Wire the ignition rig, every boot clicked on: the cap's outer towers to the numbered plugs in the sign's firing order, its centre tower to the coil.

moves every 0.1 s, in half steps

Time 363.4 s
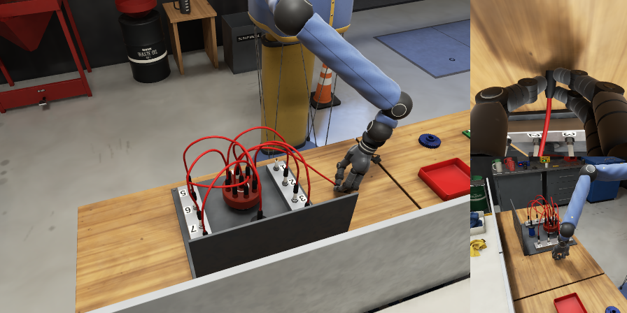C542 R585740473465594496510500401006t500487675i515515676m485516678e539599522

R480458505502464498500i500476489e470452501
R474454507502450498500e452442502
R460456511500434498500e426438504
R454450508500424498500e412436507
R448460514496422502500e394466510
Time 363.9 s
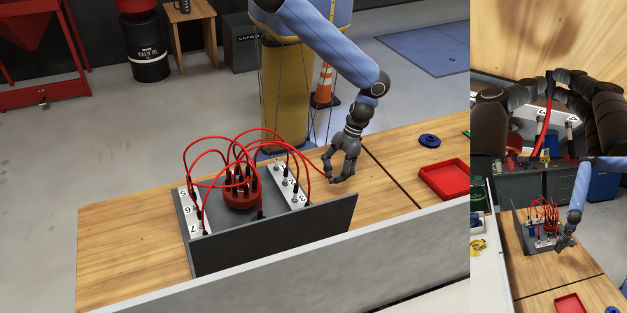C542 R577730474472594481557500418006t500487675i515515676m485516678e522581523

R447464518492426504500
R443466522484426509500
R441464526478428511500
R441468530474432509500e391466532
R441472528472436507500e375476540
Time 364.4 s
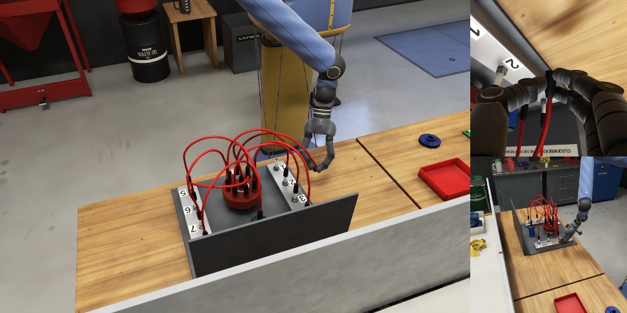C542 R560720479491585448598498479006t500487675i515515676m485516678e493571530

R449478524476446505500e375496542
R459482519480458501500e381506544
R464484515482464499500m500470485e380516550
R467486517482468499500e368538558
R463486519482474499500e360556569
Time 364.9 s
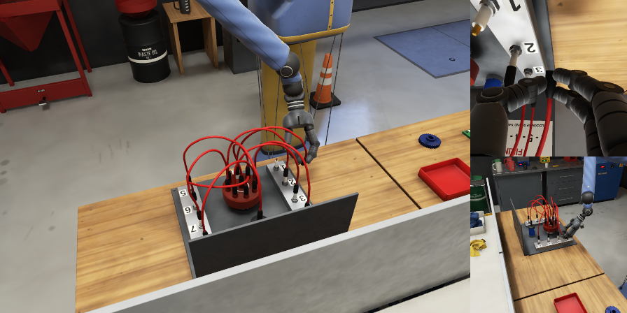C542 R550716483510575435599499514006t500487675i515515676m485516678e460572542

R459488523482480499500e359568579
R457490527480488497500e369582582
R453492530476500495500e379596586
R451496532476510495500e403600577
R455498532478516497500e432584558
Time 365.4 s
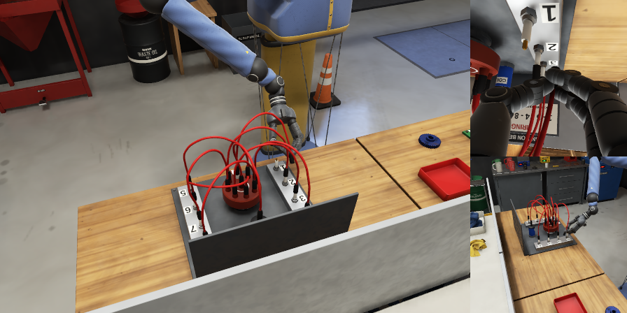C542 R536714491513560421599501517000t500497671i515505672m485516678e429592562

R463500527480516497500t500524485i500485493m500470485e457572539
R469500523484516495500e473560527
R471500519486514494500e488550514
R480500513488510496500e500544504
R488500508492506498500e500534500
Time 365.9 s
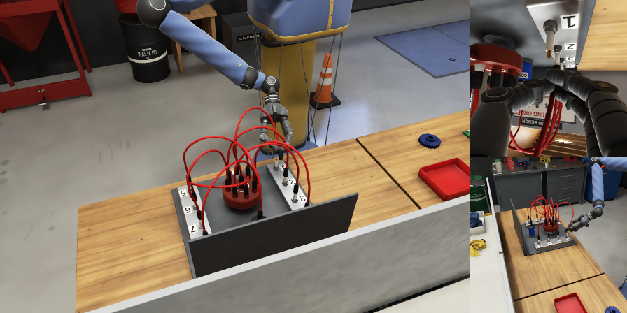C542 R528714496504550414600500505000t500497671i515505673m485516678e423607568

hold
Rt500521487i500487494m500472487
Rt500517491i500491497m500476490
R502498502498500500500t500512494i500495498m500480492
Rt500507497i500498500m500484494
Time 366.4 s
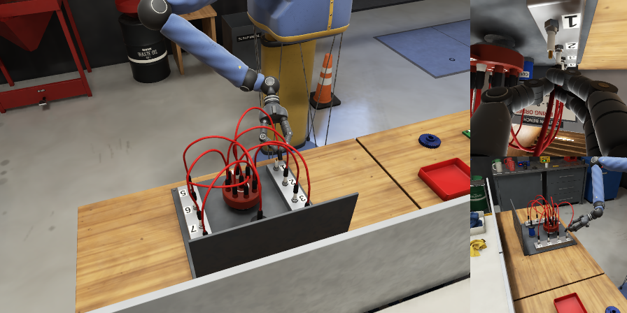C542 R527714496504549413600500504000t500496672i515505673m485516679e424609568

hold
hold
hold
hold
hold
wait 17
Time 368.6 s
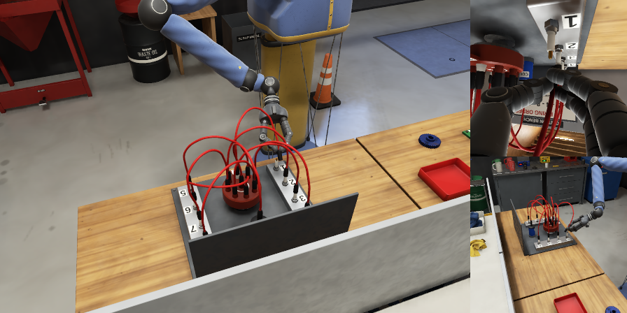C542 R527714496504549413600500504000t500496673i515506674m485516679e424609567

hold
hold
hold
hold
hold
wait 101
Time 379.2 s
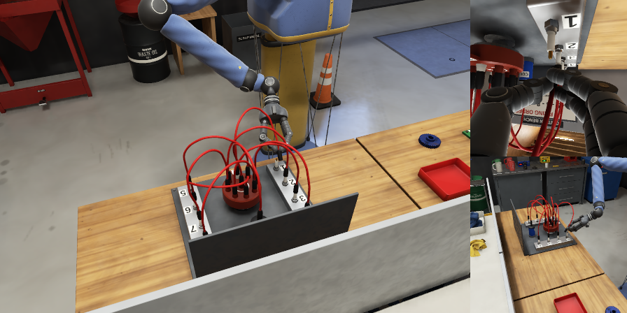C542 R527714496504549413600500504000t500495673i515506674m485516679e424609567

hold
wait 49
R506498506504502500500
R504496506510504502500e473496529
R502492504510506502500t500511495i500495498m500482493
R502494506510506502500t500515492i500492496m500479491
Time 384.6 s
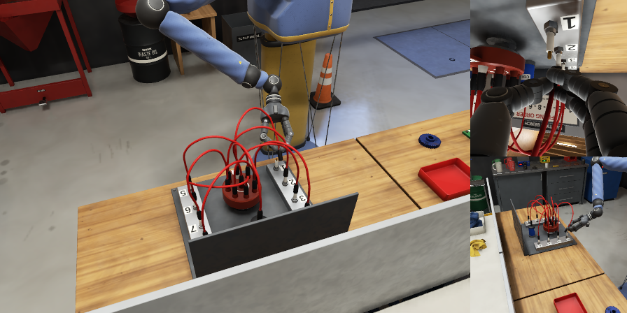C542 R528714496501553415600500501000t500495673i515506674m485516679e421608570

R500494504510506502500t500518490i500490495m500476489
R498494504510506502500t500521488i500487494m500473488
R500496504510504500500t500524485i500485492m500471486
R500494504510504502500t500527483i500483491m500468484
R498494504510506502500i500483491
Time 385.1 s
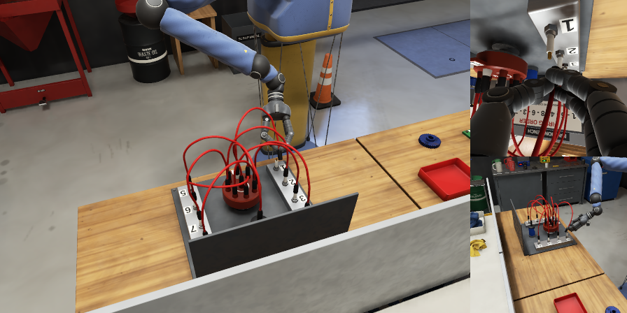C542 R528713496497560420600501497000t500497673i515505674m485516679e422609570

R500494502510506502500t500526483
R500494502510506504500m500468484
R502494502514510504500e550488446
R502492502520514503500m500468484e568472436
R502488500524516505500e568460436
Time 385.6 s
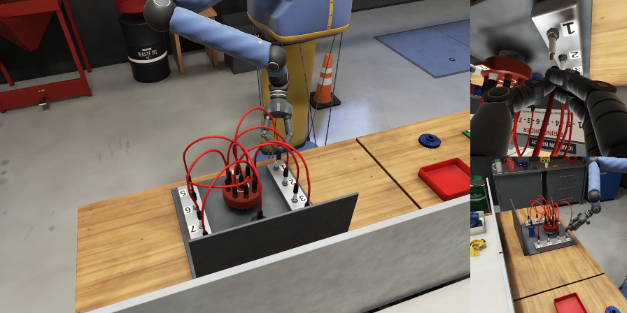C542 R528712497492569428600502490000t500497672i515505674m485515679e433606559

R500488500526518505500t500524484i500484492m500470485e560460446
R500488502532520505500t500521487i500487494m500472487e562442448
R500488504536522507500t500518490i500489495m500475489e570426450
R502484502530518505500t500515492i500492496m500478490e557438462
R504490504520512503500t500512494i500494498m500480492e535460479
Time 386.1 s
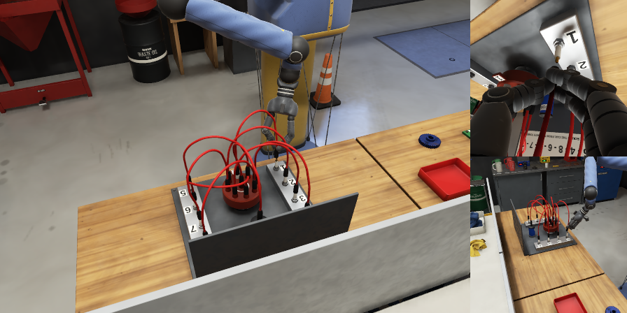C542 R527710497480584449597509477000t500497673i515505674m485515679e448591547

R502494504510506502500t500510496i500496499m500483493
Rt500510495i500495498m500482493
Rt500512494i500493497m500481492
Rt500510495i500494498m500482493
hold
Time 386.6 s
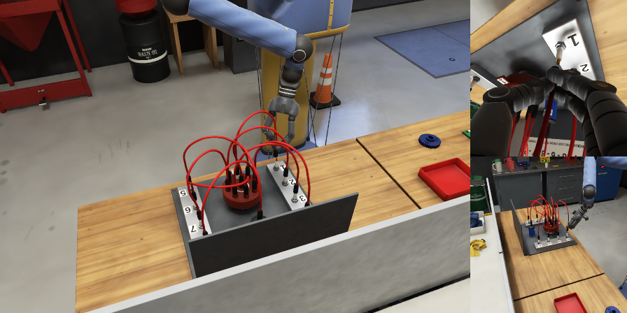C542 R527710497477587456596512474000t500497673i515506675m485515680e451588545

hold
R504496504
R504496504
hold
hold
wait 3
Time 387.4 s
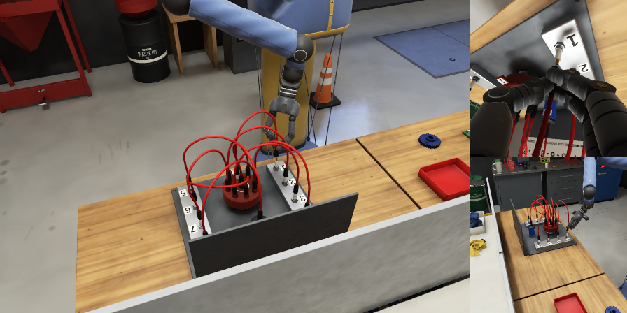C542 R527710497477587456596512474000t500496674i515505675m485515680e451588545

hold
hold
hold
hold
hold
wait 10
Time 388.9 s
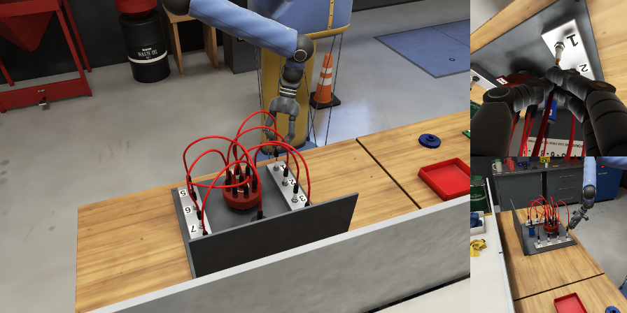C542 R527710497477587456596512474000t500496674i515505675m485515680e451588545

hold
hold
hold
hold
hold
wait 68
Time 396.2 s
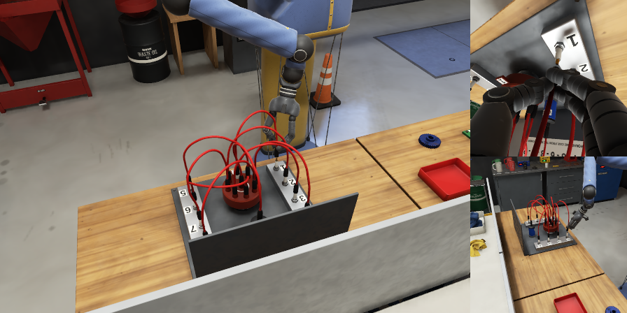C542 R527710497477587456596512474000t500496674i515505675m485515680e451588545

hold
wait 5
R502500502506500500500e502494500
R504504502510500500500e502488500
R504508500512502498500t500513493i500493496m500480491e502490500
R502510498512502498500t500512494i500494497m500481492e502492500
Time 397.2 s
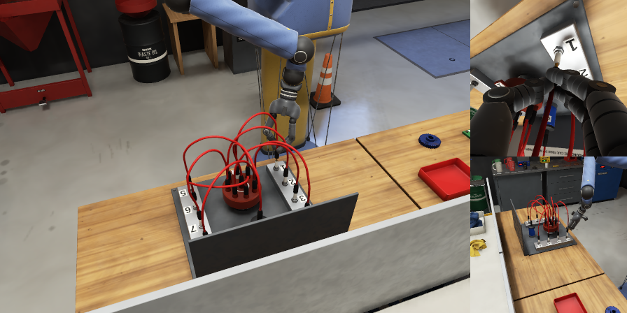C542 R528712497477590462596513474000t500496674i515505675m485515680e453586544

R502512500508500500500t500513493i500493496m500480491e504500498
R500514504504500500500t500512494i500495497m500481492e498510500
R502510504e498510500
R502506504t500513493i500493497m500480491
Rt500517491i500490496m500477490
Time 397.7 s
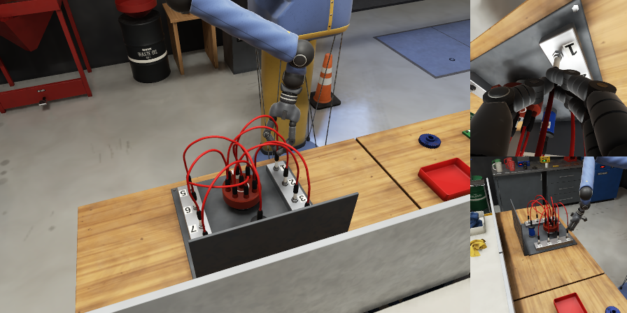C542 R528714497478591464596513474000t500496674i515505675m485515680e454586544

Rt500520489i500487494m500474488
Rt500523486i500485492m500471486
Rt500526483i500483490m500468484
Rt500529480i500481489m500466482
Rt500529481
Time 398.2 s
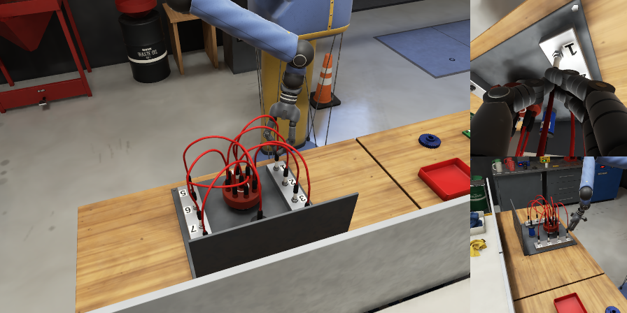C542 R528714497478591464596513474000t500497673i515504674m485515679e454586544

hold
hold
hold
hold
hold
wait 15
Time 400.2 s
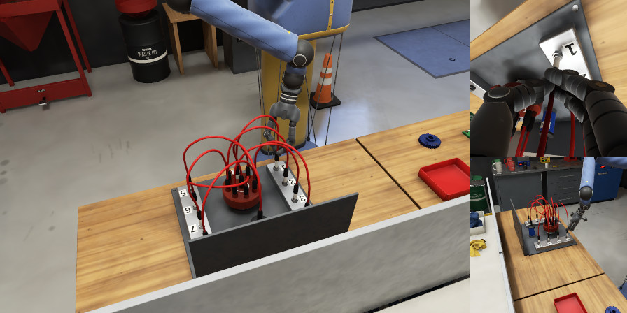C542 R528714497478591464596513474000t500497673i515503674m485515680e454586544

hold
hold
hold
hold
hold
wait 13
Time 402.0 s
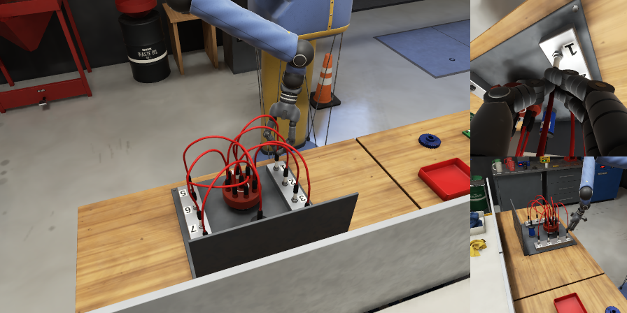C542 R528714497478591464596513474000t500498673i515503674m485515680e454586544

hold
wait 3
R500504502
R500508502
R500514504
R500516504
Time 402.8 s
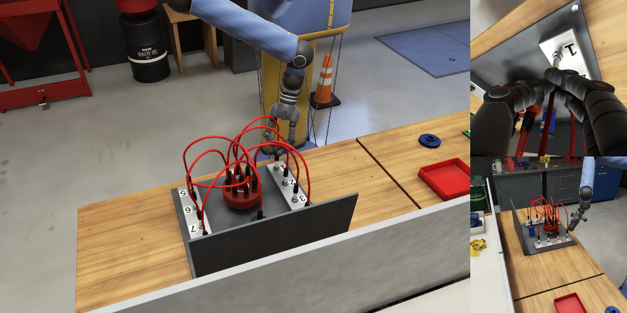C542 R528715497478591464596513474000t500498673i515503674m485516679e454586544

R500518504
R500518502
R500512502
hold
hold
hold
